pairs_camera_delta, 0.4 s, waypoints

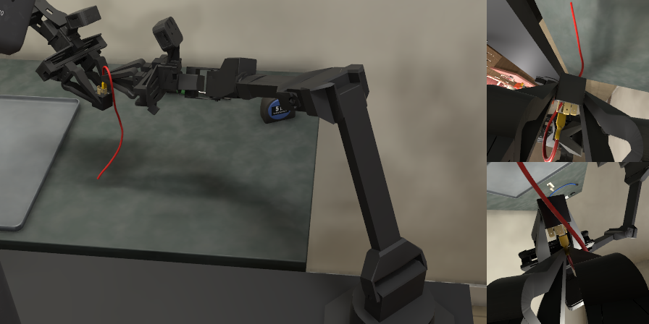R -243 -154 1425, -97 -9 22, -23 50 -83, 5. L -258 -120 1453, 61 79 1, 54 -43 73, 27. Camera 1054, -3 -76 -65

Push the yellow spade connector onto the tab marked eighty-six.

R: position x=+0 y=+1 z=+1 rotation rx=+0.1 ry=+0.0 rz=+0.1 grip=-4 | L: position x=-1 y=+0 z=+0 grip=-4
